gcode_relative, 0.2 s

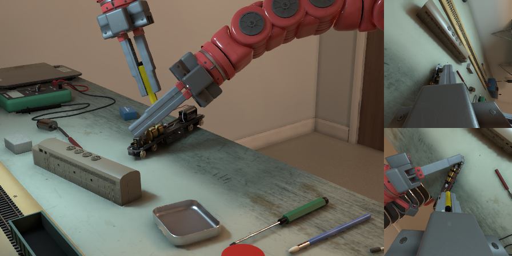R 593 -248 943, -16 29 -94, 66 -68 -32, 10. L 654 -185 899, 79 -22 -57, 43 -45 78, 0. Camera 991 447 1140, -54 -78 -32, -82 58 -3

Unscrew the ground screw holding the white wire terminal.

T1 G91 G1 X0.7 Y-2.1 Z0.4 A0.0 B0.0 C0.0 S0.5
